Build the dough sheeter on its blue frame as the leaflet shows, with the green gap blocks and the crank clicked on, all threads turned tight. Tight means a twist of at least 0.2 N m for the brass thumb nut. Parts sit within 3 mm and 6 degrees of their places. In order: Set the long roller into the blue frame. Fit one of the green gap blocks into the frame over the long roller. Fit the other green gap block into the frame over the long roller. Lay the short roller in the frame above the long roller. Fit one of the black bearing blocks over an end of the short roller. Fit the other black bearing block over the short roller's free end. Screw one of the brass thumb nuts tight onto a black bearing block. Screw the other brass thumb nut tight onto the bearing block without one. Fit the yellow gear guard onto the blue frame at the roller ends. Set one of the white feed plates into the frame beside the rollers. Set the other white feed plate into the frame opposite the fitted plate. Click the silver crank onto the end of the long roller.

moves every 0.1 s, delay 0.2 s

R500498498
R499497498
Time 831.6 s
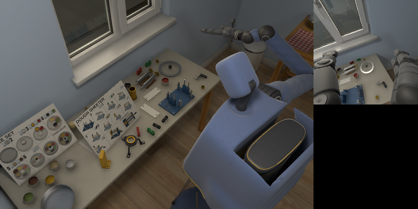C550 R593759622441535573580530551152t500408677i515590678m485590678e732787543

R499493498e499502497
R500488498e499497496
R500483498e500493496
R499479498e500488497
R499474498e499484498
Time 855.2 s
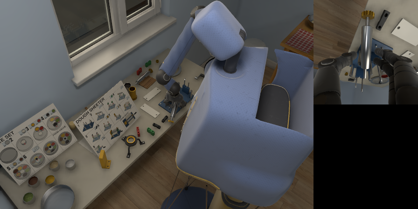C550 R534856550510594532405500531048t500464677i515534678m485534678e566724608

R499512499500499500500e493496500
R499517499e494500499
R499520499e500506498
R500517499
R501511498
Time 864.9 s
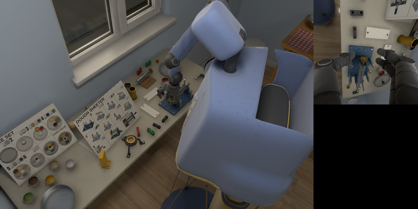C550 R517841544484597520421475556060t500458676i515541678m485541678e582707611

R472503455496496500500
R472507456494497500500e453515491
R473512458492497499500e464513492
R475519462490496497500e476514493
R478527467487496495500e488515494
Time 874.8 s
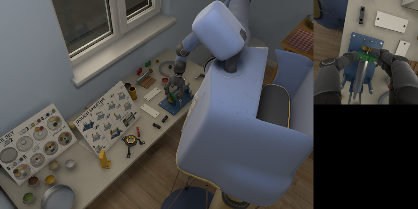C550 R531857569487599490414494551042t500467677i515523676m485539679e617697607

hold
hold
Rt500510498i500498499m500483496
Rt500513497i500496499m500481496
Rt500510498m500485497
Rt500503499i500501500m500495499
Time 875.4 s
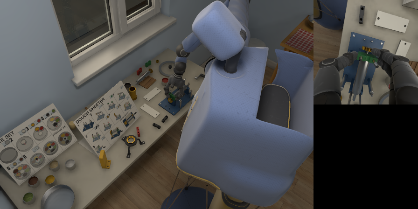C550 R531857569487599490414494551041t500467676i515523676m485539678e616697607

Rt500499500i500504501m500501500
Rt500497500i500505501m500502500
R500500499t500496500i500506501m500503500
Rt500496500i500506500m500504500
Rt500495500i500511501
Ri500510501m500500499
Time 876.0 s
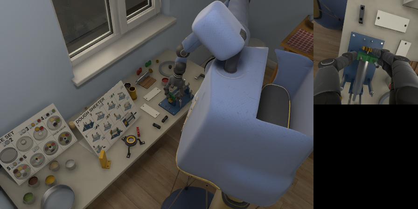C550 R531858569487599490414494551047t500465676i515527677m485541678e616697607

Rm500497499
Ri500504501m500496500
R501497499
R501491499
R500482499
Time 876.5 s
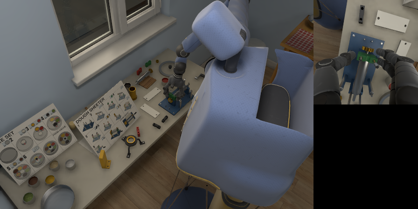C550 R531858569487599490414494551057t500460676i515538678m485541678e617697607

R500470500501499500500
R500463502503498500500t500498501i500502500m500501500
R497476508508495500500
R494494514513491500500t500498500
R491505516515489500500
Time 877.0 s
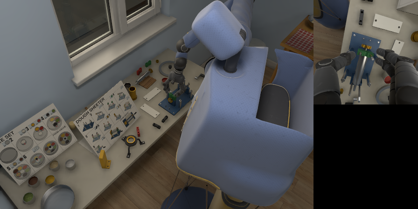C550 R531845571487599493413492548059t500459677i515540678m485540678e624693605

R492507518515490500500
R492507519515489499500
R491506522515488499500
R488505528514488498500e484506505
R486505534513487497500e483503505
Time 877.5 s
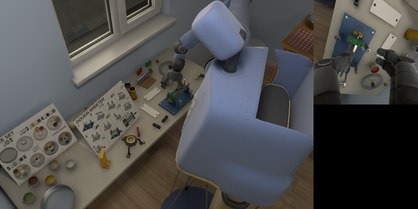C550 R526848582486598517405482525061t500457676i515541678m485541678e616697607

R481503545512485496500
R480502548508485496500
R481501548506486496500
R481499548505486496500
R480500547503486497500
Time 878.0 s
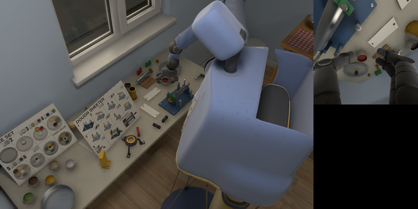C550 R518851602486594530401485499061t500457676i515541678m485541678e610698609

R479503547503487497500
R479504548503488498500
R480506548502489498500
R481508547501489499500e476503504
R480510546501489500500e473504504
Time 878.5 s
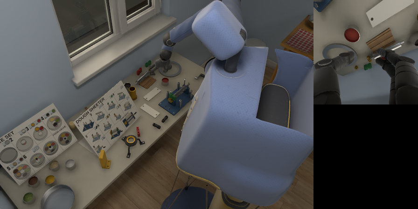C550 R505853632483593532404493471061t500457676i515541678m485541678e602700610

R479510548501489500500e472509503
R481512547501490500500
R482514545500491501500
R482514544500491501500
R483512541501492501500
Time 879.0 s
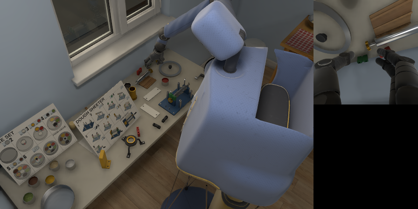C550 R495860656479594528411494454061t500457676i515541678m485541678e590702611

R486511535501493501500
R490507524501495501500
R495503513501497500500
R499500506
R500499501
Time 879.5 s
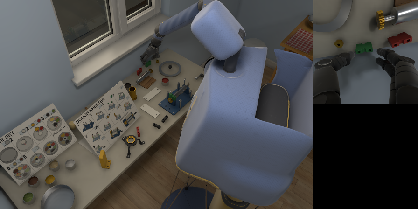C550 R485867678474593524420493441061t500457676i515541678m485541678e575710611

R500499500
R500499499
hold
hold
hold
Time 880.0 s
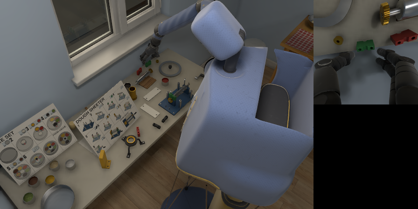C550 R485868679474593524420493441061t500457676i515541678m485541678e573711611

hold
hold
R501497498
hold
R501497499
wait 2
R501502499500499501500
R501507499e488507498
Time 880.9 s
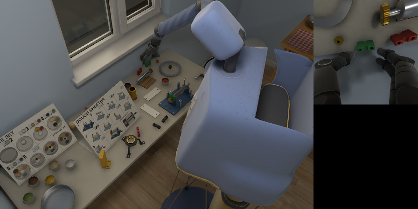C550 R485868679474593525420493441061t500457676i515541678m485541678e574710611

R501512500e484510497
R500513500500500500500e483515497
R501512499
R501507498
R501502499
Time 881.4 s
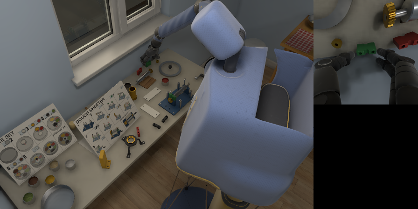C550 R485874679473593524420492440061t500457676i515541678m485541678e569714610

hold
hold
Rt500504500i500496500m500496500
Rt500510500i500495500m500495500
Rt500505500i500495500m500495500
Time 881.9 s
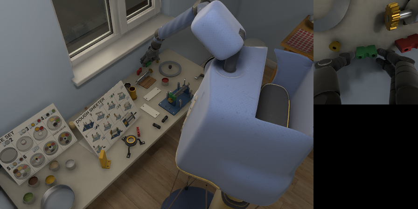C550 R485876679473593524420492440060t500458676i515540678m485540678e569715610

Rt500505500i500495500m500495500
Rt500499500i500499500m500495500
Rt500506499i500496499m500496499
Rt500516496i500488497m500490497
Rt500526492i500480495m500484495
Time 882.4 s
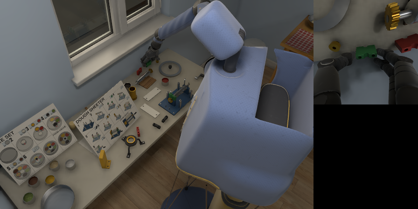C550 R485876679473593524420492440050t500463677i515537678m485533678e569715610

Rt500526491i500477494m500483495
Rt500524492i500472493m500487497
Rt500520494i500474494m500495499
Rt500515496i500476495m500501501
Rt500511497i500479495m500506502
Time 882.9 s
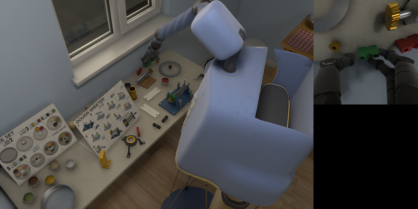C550 R485876679473593524420492440034t500471675i515541679m485514673e569715610

R501496499t500506499i500483497m500509503
R501489499t500504499i500485497m500510503
R501480498t500503499i500486498
R505468494501498499500
R509460488503495497500t500508498i500483497m500500499
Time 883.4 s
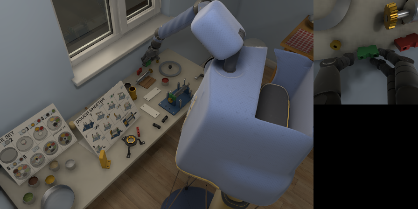C550 R485872679473593524420493440042t500468676i515540679m485525676e572712611

R517464481506491494500t500513497i500481496m500496499
R522473473507487492500t500516496i500481496m500495499
R525479470507486491500i500480495
R526481469507485490500t500514496i500482496e524487499
R527482468507485490500t500511497i500483496m500501500e524489498
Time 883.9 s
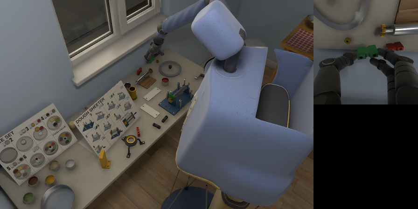C550 R495856668478593530433508426040t500468676i515539679m485521675e589701612

R527482468506485490500t500509498i500485497m500503501e526492497
R527483468505484491500t500507498i500486497m500504501e526492497
R527484467504484491500m500504501
R529485466504483490500i500487498
R530487467503483491500t500509498i500484497m500501500
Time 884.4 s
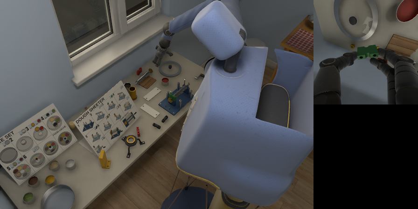C550 R510847651485593535460527412042t500467676i515539679m485524676e606695610

R529489467502483492500t500511497i500482496m500498499
R529489466501483492500t500512497m500497499
R529489467499483493500
R529489468498483493500
R528488469496483495500
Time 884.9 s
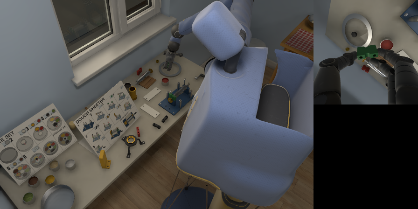C550 R526841633488593533496533406041t500468676i515539679m485523676e625693604

R527487470493483496500t500511497i500484497
R526488472491484497500t500510498m500501501
R524489474490484499500
R522489477488485501500t500509498i500485497e530498482
R521489479487486502500m500501500e527500483
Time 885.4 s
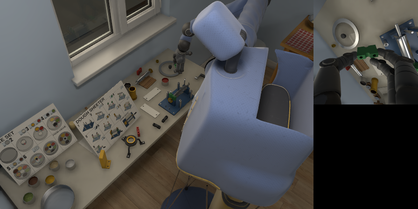C550 R540835617485597517528521406041t500468677i515539679m485523676e644691596

R520489480486487503500t500508498i500486497m500501500e524499485
R519490480486487503500t500507498i500487497m500502500e520499487
R519490481486487504500
R518492482487488505500i500486497
R516502484489490505500t500510498i500484497m500499500
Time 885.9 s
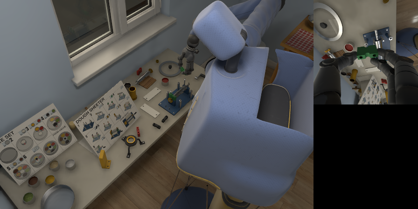C550 R551830606479597488551501414043t500467677i515539679m485525676e658690587

R511512487491492504500t500512497i500483496m500497499
R507516493495495502500
R502515498
R500509499t500511497i500485497
R500503499t500510497m500501500
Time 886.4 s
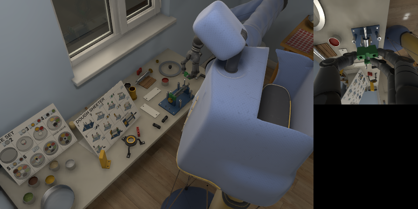C550 R556836600476593473561493421041t500467677i515539678m485523676e657689588

hold
hold
Ri500483496
R500499499
Rt500512497i500482496m500499500
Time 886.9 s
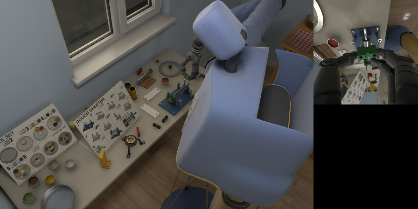C550 R556837600476593473561493421042t500467676i515539678m485524676e657689588

Rm500498500
hold
Rm500499500
Rt500511497i500484497
R500499498
Rt500510497i500485497m500502500
Rt500509498
R500498499
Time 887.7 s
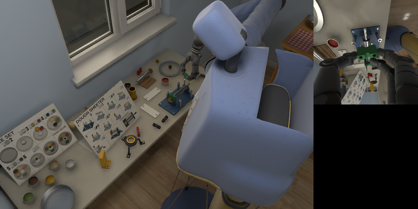C550 R556837600476593474561493421041t500467676i515539679m485523676e656689588

Rt500510497i500483496m500500501
R499499498499501499500t500512497i500482496m500499500
R498500497497501498500e492505505
R498501497497501498500
R499503498t500511497i500484497
R500504499
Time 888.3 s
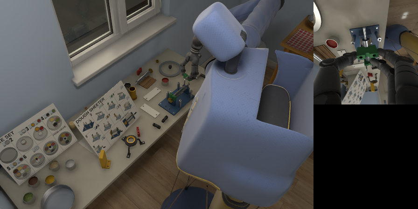C550 R555838600478593471560490421041t500467676i515539679m485523676e655691589

R501505498
R501503498
hold
hold
Rt500510497
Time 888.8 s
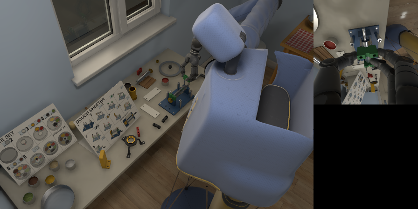C550 R555840600478593471560489421041t500467676i515539679m485523676e653691591

hold
R500501499
R500505499
R500509499t500511497i500482496
R500511499
R501515499t500510498i500483497
R500519499t500511498i500479496m500498500
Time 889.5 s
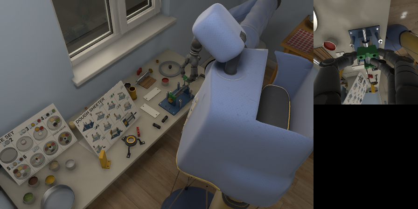C550 R555843600478593471560489421041t500468676i515540679m485523676e651691592

R501521499t500513497i500478495m500497499
R501520499
R501518499t500512497i500482497m500499500e482500510
R501514499t500511497i500484497m500502500
R500508499t500509498m500503501
